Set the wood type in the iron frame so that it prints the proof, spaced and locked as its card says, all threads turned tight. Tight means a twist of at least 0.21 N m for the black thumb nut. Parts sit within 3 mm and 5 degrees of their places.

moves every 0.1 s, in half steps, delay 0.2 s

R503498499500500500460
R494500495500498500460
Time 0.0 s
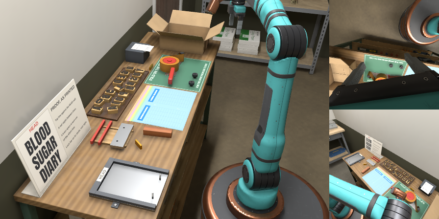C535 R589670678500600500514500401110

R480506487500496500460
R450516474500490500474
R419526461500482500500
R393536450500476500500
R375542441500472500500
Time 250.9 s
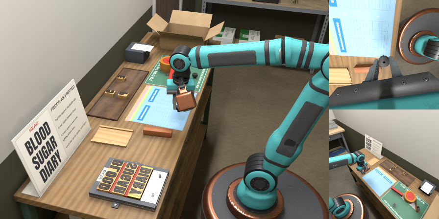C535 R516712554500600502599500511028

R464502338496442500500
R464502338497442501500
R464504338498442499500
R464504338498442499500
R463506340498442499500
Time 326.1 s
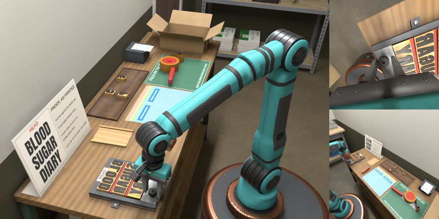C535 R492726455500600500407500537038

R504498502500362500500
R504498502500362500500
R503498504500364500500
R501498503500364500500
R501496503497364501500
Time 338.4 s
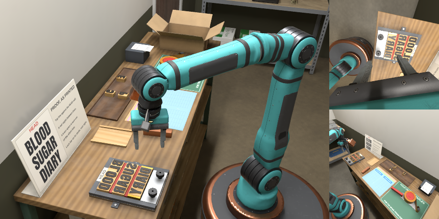C535 R489686468500600500401500486070

hold
hold
hold
hold
hold
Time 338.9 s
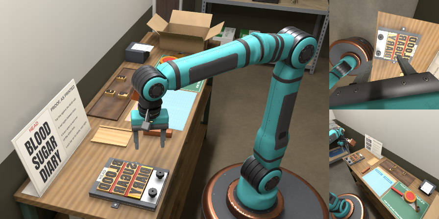C535 R489686468500600500401500486070

done
